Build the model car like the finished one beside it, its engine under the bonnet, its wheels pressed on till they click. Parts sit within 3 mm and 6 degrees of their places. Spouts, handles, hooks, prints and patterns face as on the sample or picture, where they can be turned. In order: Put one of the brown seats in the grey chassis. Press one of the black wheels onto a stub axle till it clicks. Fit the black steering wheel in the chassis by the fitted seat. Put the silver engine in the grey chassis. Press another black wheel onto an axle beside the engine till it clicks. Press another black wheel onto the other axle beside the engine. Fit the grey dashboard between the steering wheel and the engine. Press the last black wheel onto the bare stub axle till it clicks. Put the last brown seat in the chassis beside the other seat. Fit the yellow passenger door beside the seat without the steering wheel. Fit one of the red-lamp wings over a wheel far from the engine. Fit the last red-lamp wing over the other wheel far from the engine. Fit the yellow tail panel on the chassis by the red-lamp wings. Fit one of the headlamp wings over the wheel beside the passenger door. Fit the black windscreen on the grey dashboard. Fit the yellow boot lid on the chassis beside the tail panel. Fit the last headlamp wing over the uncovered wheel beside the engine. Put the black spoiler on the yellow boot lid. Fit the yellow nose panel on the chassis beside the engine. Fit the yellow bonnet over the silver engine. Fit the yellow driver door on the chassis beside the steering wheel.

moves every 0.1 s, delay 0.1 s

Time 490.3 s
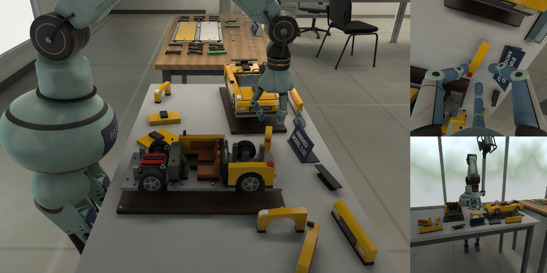C530 R548612473500600500598500478041t500471646i525515647m476514646e476498480

R500515501500499499500
R500508500
R500503500500500500500
R500500499
hold
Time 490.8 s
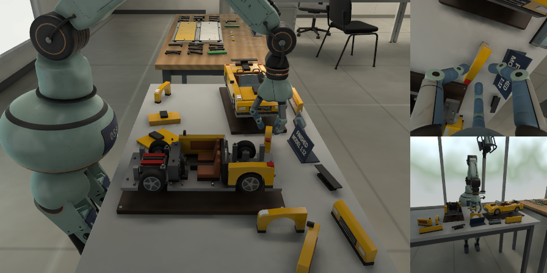C530 R548617473501600500598499480041t500471646i525515647m476514646e479501480

R500500500
R499504500
R498508499
R499511499
R499512500t500505501i494496500m504497501
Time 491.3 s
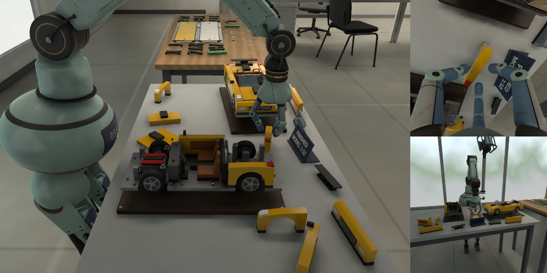C530 R547619473501600500598499480041t500471646i525515647m476514646e479502480

R500510500t500502500i498498499m501499500
R500506500t500506498i491495496m508495497
R500503500t500505500i495497500m505497500
Rt500504501i497498501m503498501
Rt500497501m502499501
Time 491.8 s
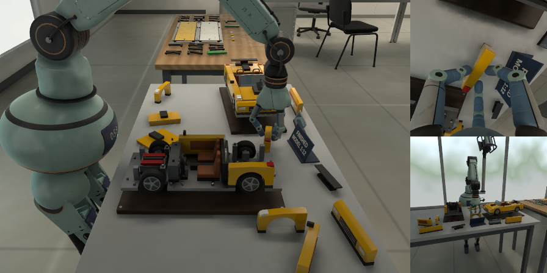C530 R547623473501600500598499480028t500477646i518511646m481511646e481504480

Ri497497500m499500500
Ri496497500
Ri495497500
Ri495498500
Ri495497500
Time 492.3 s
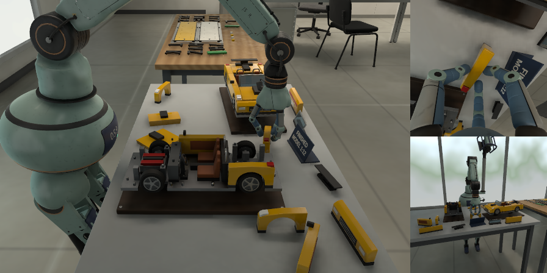C530 R547623473501600500598499480028t500474647i515509647m481511646e481504480

Ri495497499
Ri499499499
Rt500508498i492495495m509495497
Rt500514495i485491490m517490492
Rt500518492i480488486m521488488
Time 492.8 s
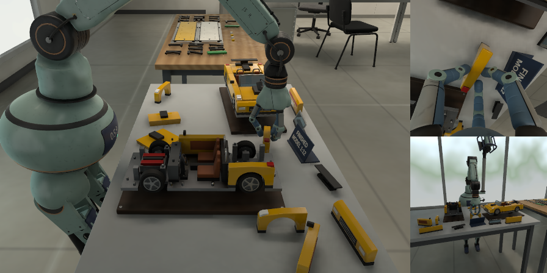C530 R547623473501600500598499480021t500475646i510507646m484509645e481504480

R500499500i484487488m514491491
R500494500t500519492i489485491m509493495
R499489499t500518492
R497486496500495500500i491484491m508492495
R495484491500488501500i491483490
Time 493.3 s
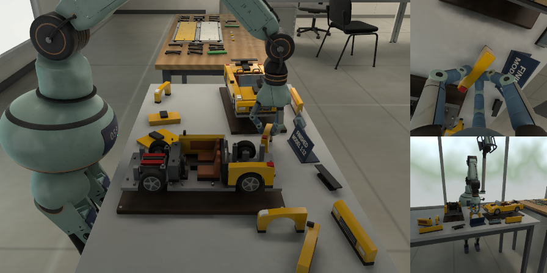C530 R547620473501600500598499480012t500477646i504507644m491507643e480503480

R491481486499478501500
R488479482498468500500t500517492i492482490
R486480480498461500500
R485480479498456501500
R486481480498455502500t500518492i493481491m506492495
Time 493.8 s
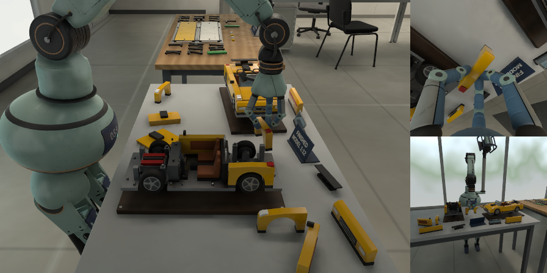C530 R541610464501600498594500534012t500476646i504507644m492506643e473495477

R486481480497454502500
R486482480497455503500
R485482479497456503500
R486484480498460503500i494480491m505493496
R487485481498466503500
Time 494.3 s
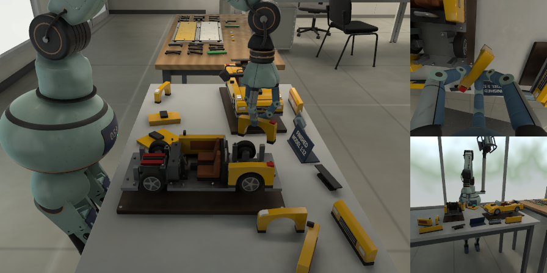C530 R533600452501600494537506593012t500476646i504506644m492506643e465487474

R488488483498475502500
R489492485499482501500
R491500489500489501500
R494508492500496501500t500519491m504492496
R496512495499499501500
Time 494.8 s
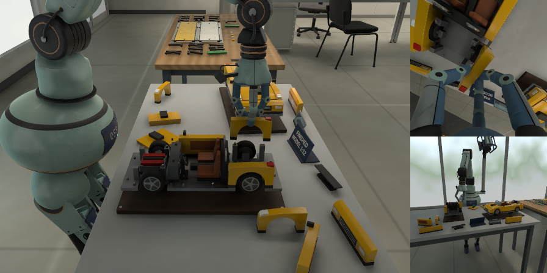C530 R527597444501600492501508600012t500475646i504506644m492506643e460483472

R497511497
R498506499
R499502499
Rt500520491m503492497
R500500500
hold
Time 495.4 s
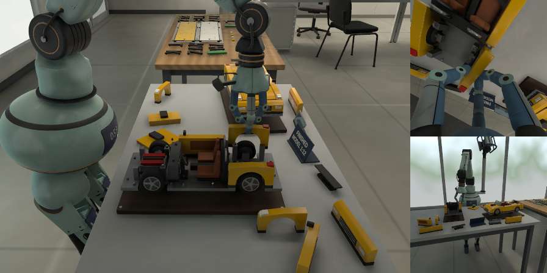C530 R526601443500600491500509600012t500475646i504506644m491505643e461484471

Ri495481491
hold
hold
R498501500501497498500
R496502501502494497500t500521490m502491496
R496501501503494498500
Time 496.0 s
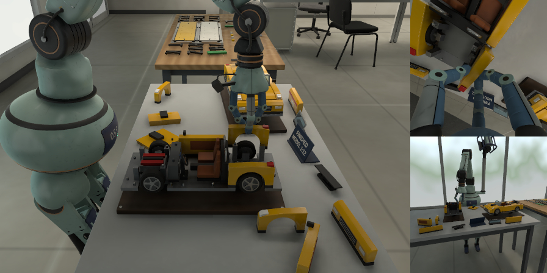C530 R526601443502600492498508600012t500475646i504506644m491505643e461484471

R497502501502496499500
R499506500i495482492m502491497
R500509500
R500510500
R499508500
